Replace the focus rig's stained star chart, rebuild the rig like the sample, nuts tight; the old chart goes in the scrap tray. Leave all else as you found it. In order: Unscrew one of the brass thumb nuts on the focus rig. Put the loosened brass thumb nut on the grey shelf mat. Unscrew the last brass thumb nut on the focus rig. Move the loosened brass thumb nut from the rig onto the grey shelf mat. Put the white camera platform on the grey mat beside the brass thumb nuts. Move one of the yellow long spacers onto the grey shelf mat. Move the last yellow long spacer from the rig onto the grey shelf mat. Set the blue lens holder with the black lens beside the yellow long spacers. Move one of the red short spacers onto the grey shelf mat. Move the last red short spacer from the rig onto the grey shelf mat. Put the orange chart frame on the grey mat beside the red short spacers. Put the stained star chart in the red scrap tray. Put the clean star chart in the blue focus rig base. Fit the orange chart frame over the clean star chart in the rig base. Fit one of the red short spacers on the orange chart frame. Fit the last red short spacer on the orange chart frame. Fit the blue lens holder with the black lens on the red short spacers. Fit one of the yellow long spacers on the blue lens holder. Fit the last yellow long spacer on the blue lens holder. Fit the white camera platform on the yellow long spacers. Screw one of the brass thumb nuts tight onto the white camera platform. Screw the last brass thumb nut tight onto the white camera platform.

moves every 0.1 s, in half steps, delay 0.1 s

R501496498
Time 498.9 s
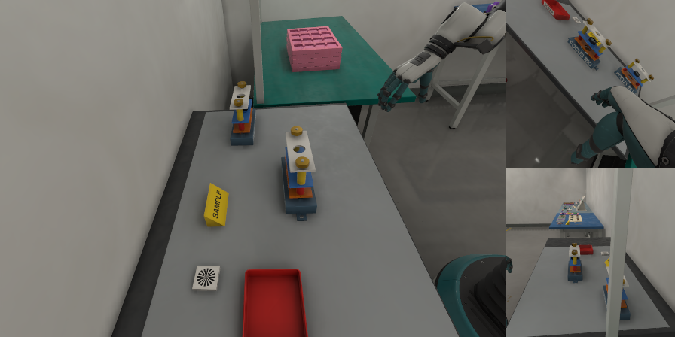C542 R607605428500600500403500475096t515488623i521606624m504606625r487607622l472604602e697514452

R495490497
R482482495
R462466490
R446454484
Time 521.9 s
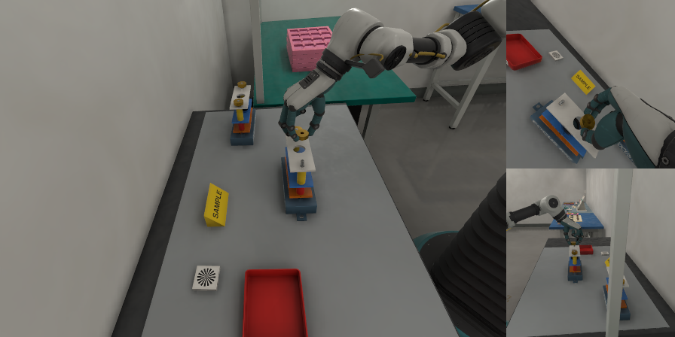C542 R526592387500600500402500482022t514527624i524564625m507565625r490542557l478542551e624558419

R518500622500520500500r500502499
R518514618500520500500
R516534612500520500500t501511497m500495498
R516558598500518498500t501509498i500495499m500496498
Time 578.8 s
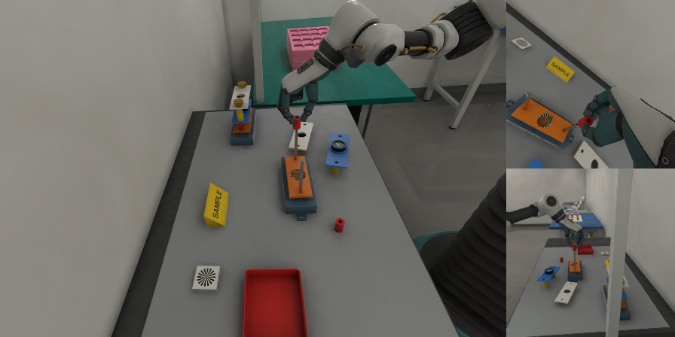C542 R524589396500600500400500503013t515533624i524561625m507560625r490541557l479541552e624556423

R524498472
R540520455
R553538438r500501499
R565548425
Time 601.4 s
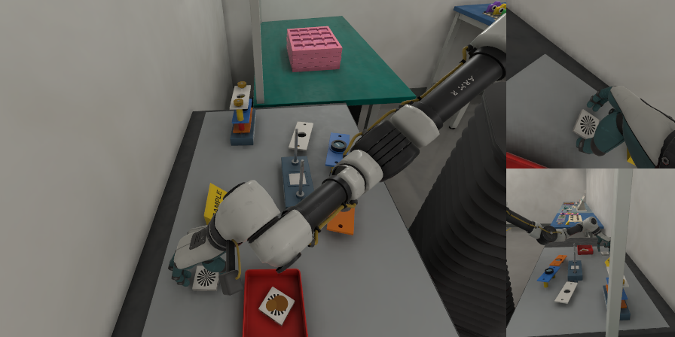C542 R468629316500600500400500507060t515509624i524584625m507584625r490540566l478539559e562589356

hold
R502498501
R502502501
R499506502
R502508501499502502500
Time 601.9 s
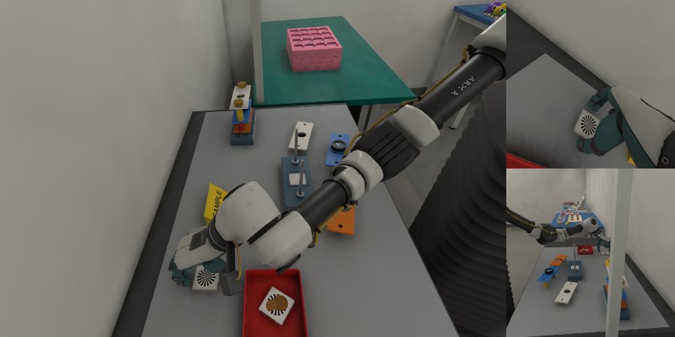C542 R468630316500600500400500507060t515509624i524584625m507584625r490540566l478539559e562588356

R502508501
R503508502
R503508502
R502506501
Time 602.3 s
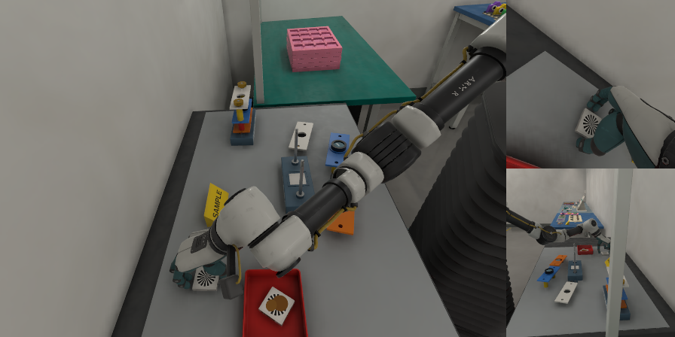C542 R468633316500600500400500507060t515509624i524584625m507584625r490540566l478539559e563589356

R502508501
R503496502t500506500i500495500m500495500
Rt500511500
Rt500506500i500495500
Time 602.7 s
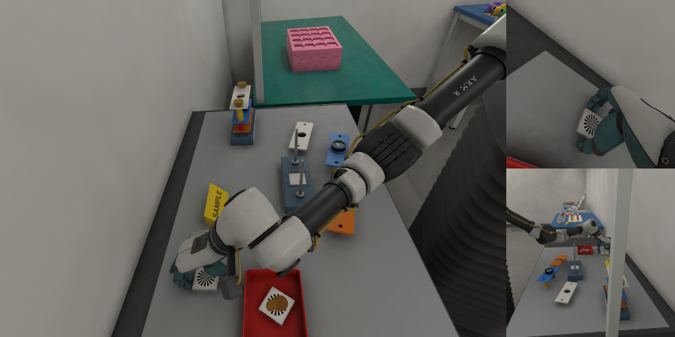C542 R468633316500600500400500507053t515512624i524580625m507580625r490540566l478539559e563589356

Rt500504500i500495500m500495500
R503496502t500504500i500495500
Rt500499500m500496500
Rt500504500i500499500m499500500r500500499
Rt501508499i500499500m500499500r500500497l501500497
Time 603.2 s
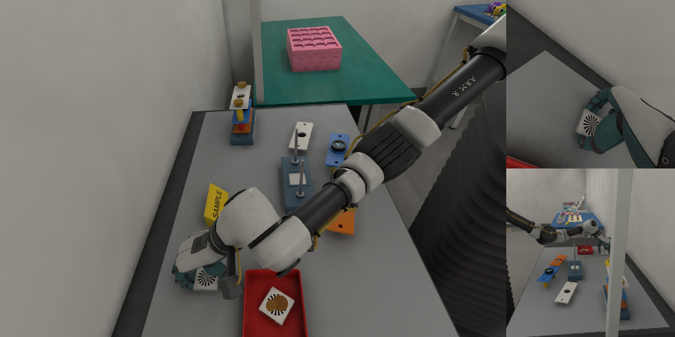C542 R468633316500600500400500507048t515514624i524576625m507577625r490540566l478539559e563589356

hold
Rt501509499i500497499m500497499r500500497
Ri499496499m500496499r500500497l501501498
Rt500507499l501501498
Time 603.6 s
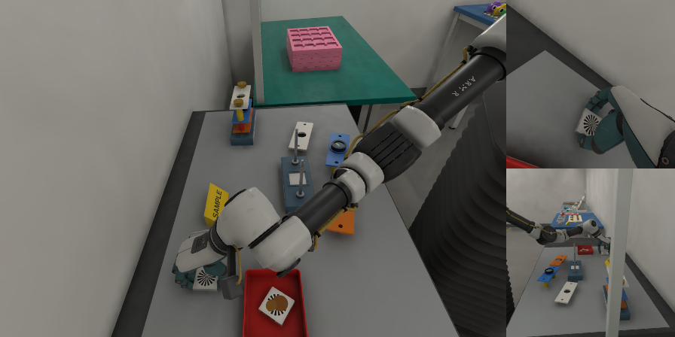C542 R468633316500600500400500507046t515516624i524577625m506577625r490540562l479539556e563589356

Rr500500497l500500498
Ri500496500r500500497l500500498
hold
hold
R503484499r500501499l500501499
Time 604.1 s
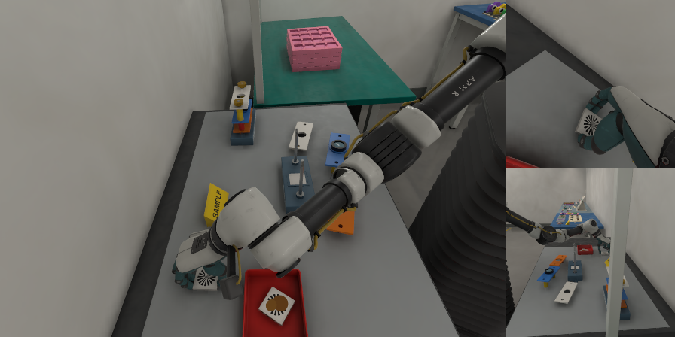C542 R468633316500600500400500507046t515516624i524577625m507577625r490540559l479540554e563589356

R504472500500498500500
R504468500500492500500
R509478501500486500500r500501499
R514484497500476500500
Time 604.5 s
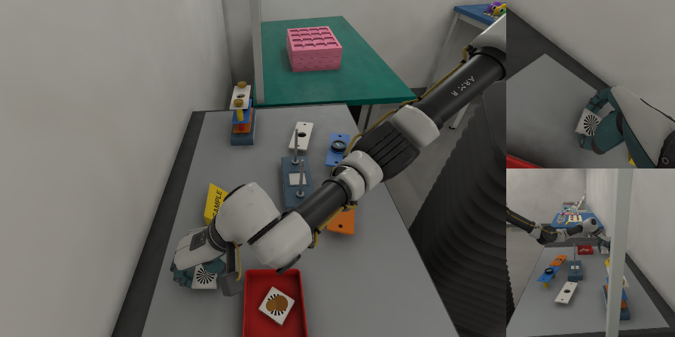C542 R468629316500600500400500504046t515516624i524577625m507577625r490541558l478541553e562589358

R520484494500468500500
R522484495500460500500
R522484495500458500500
R520484494500460500500
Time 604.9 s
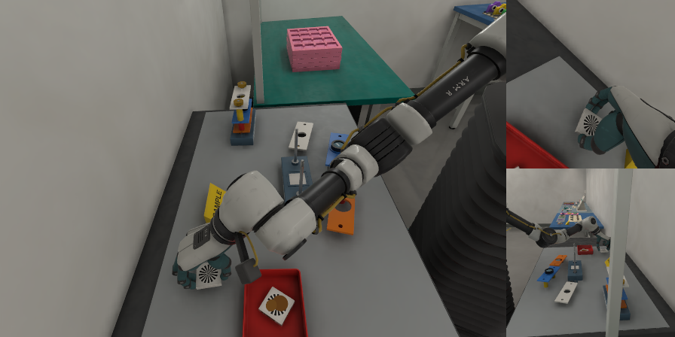C542 R471627315500600500402500482046t515516624i524577625m507577625r490542558l478541553e562591366

R520484494500462500500
R518486495500468500500
R514488497500476500500
R508492498498486499500
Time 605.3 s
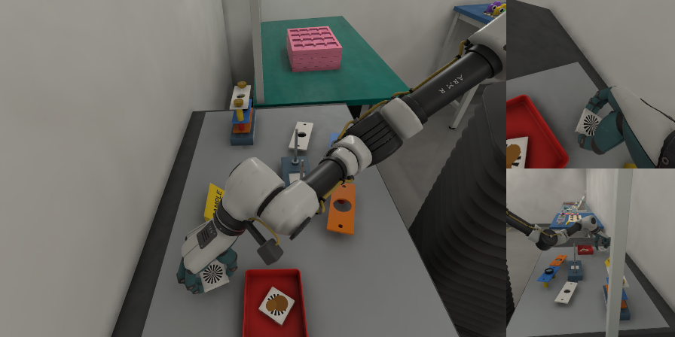C542 R474625313499600501409500460046t515516624i524577625m507577625r490542558l478541553e561591371

hold
hold
R503496502
hold
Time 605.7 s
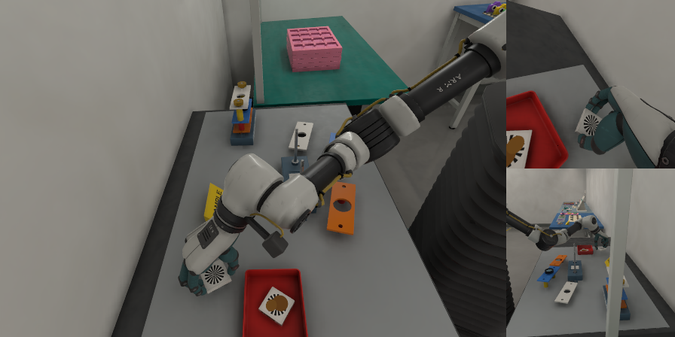C542 R475625313500600500410500456046t515516624i524577625m507577625r490542558l478541553e560591372

R503492502
R502484501e500488493
R502470501e503474492
R503456499e504458491
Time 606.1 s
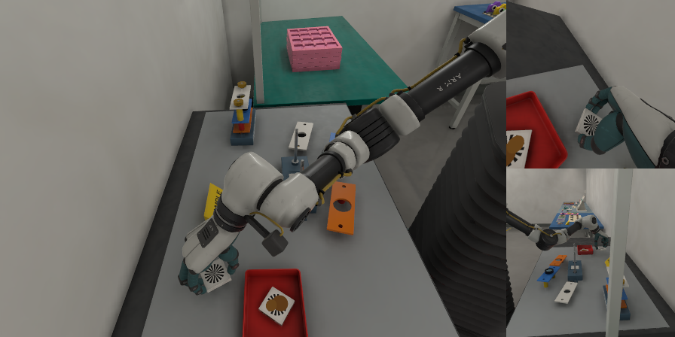C542 R475623313500600500410500456046t515516624i524577625m507577625r490542558l478541553e560589372

R504446500e504450490
R504438500e504446490
R502442501e504446490
R502450501e504448490
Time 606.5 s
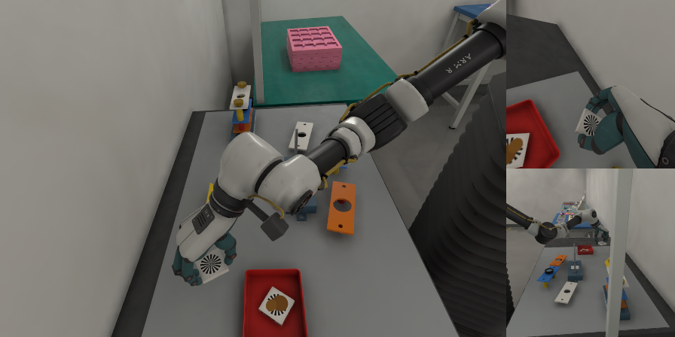C542 R475612313500600500410500456046t515516624i524577625m507577625r490542558l478541553e561579371

R502452501e505450492
R503452502e504450493
R504454500e504450493
R504456500e504450493
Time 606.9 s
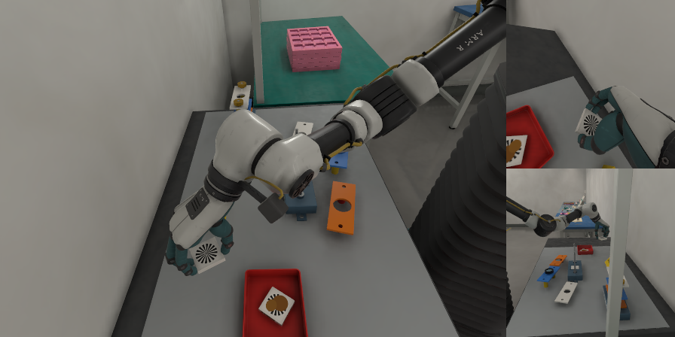C542 R475604313500600500410500456046t515516624i524577625m507577625r490542558l478541553e562570370

R503454499e504450493
R502456501e503450495
R503456502e503450495
R503452502e503448495
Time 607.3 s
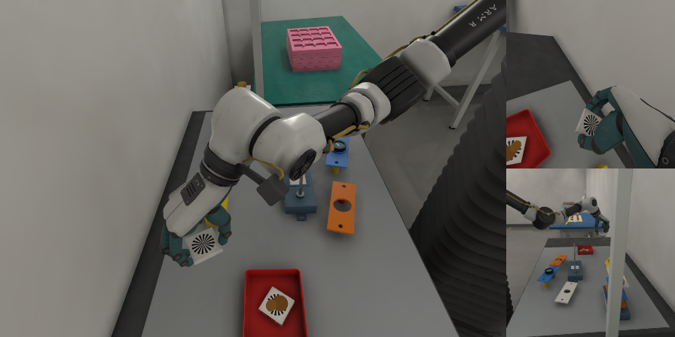C542 R475596313500600500410500456046t515516624i524577625m507577625r490542558l478541553e563560369

R503450502e503448495
R504452500t499507500l500500499e502448494
R504452500e502448494
R504456500e502448494
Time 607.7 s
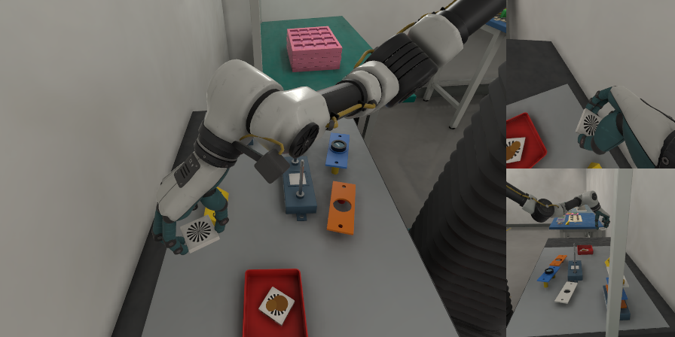C542 R475587313500600500410500456046t514515624i524577625m507577625r490542557l478541552e563551368

R502462501e504450493
R503476502e503464495
hold
hold
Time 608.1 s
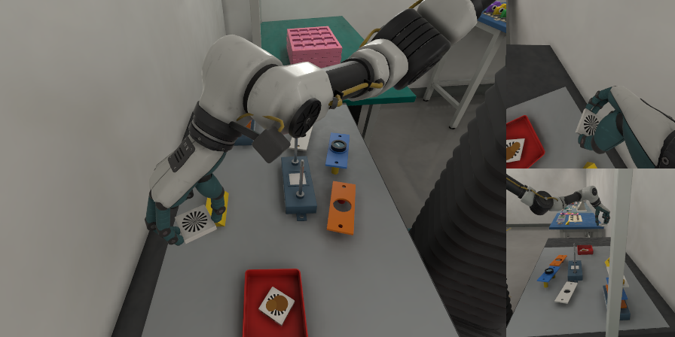C542 R475582313500600500410500456046t514515625i524576625m507577625r490542557l478541552e564544367

hold
Rt501508499
hold
hold
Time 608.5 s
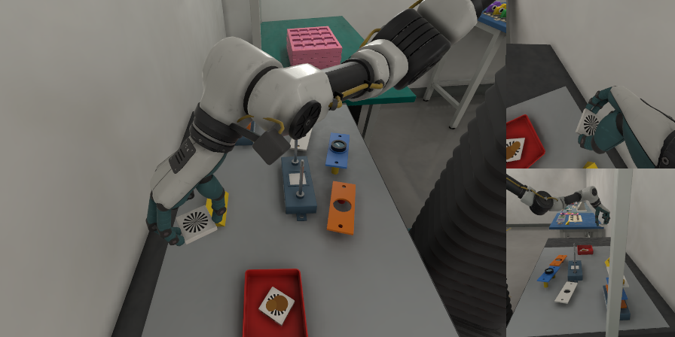C542 R475582313500600500410500456046t514516624i524577625m507577625r490542557l478541552e564544367

B499502495
B496507483
B493514467
B490520452
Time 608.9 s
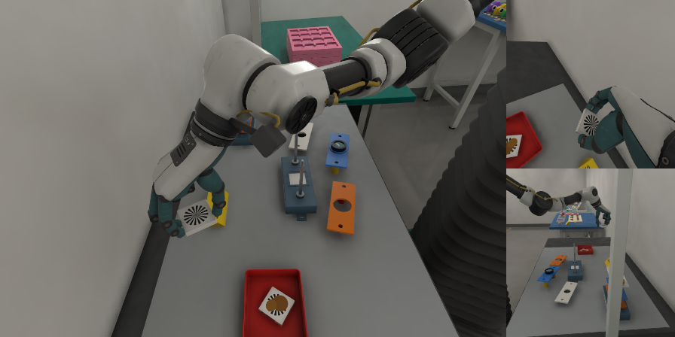C542 R475583322500600500408500460046t514516624i524577625m507577625r490542557l478541552e567544373

B488526440
B486530432
B485532427
B485532425
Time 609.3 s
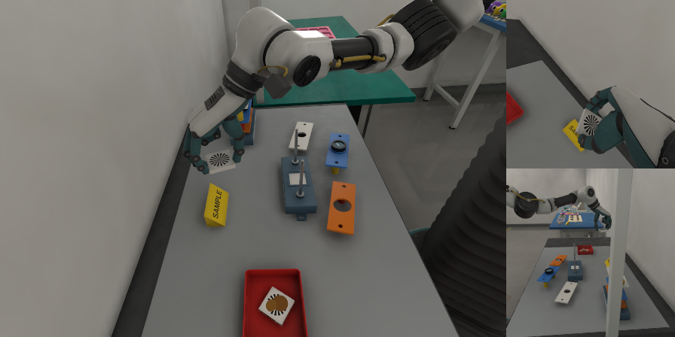C542 R484582359500600500402500478046t514516624i524577625m507577625r490542557l478541552e583544391

B486531427
Rt502508499 B487527435
B489523445
B491518458
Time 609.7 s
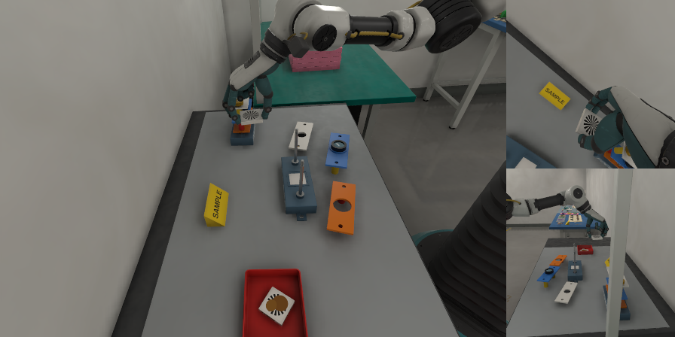C542 R499582394500600500400500497046t515516624i524577625m507577625r490542557l478541552e602544406

B494512472
B498505488
R498498498
hold
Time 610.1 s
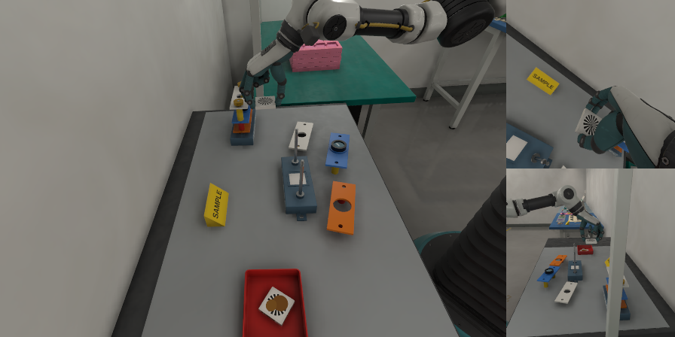C542 R504582403500600500400500502046t515516624i524577625m507577625r490542557l478541552e608544409

hold
hold
hold
hold
